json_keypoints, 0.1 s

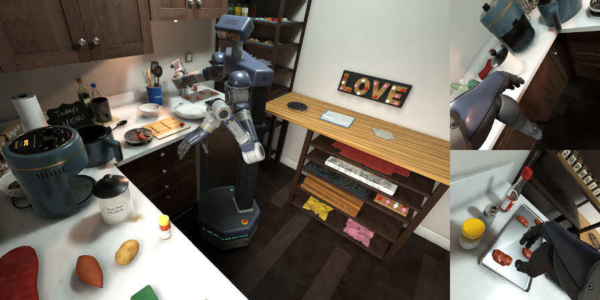R 222 -742 116, -1 0 -100, -81 -59 1, 32, tips 15 23 125, 24 70 125, 6 70 125, -10 40 66, -21 39 59. L 331 412 211, 0 0 -100, -100 0 0, 96, tips 15 12 123, 21 -106 124, 4 -106 125, -13 -107 122, -28 -104 102. Base. Camera 439 1274 818, -23 -79 -56, -97 25 5
{"right": {"points": [223.5, -742.1, 236.3, 243.3, -727.1, 116.1, 201.2, -757.7, 116.6], "thumb": [14.9, 23.3, 124.6], "index": [24.2, 70.5, 125.1], "middle": [6.3, 70.3, 125.3], "ring": [-9.6, 39.9, 65.6], "little": [-21.0, 39.0, 59.4]}, "left": {"points": [331.3, 411.7, 331.1, 273.1, 411.7, 211.1, 389.1, 411.6, 211.0], "thumb": [15.0, 12.0, 123.1], "index": [21.1, -105.7, 124.2], "middle": [4.0, -106.2, 125.3], "ring": [-12.5, -106.9, 121.6], "little": [-28.1, -104.4, 102.2]}, "base": [0.0, 0.0, 0.000]}

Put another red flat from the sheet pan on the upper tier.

{"right": {"points": [223.1, -745.2, 208.5, 242.9, -730.9, 88.2, 201.2, -761.2, 88.8], "thumb": [14.5, 22.6, 124.6], "middle": [6.3, 70.2, 125.3], "ring": [-9.7, 40.0, 65.6], "little": [-20.8, 38.8, 59.2]}, "left": {"points": [331.6, 412.2, 330.8, 273.5, 412.1, 210.8, 389.5, 412.1, 210.7]}}
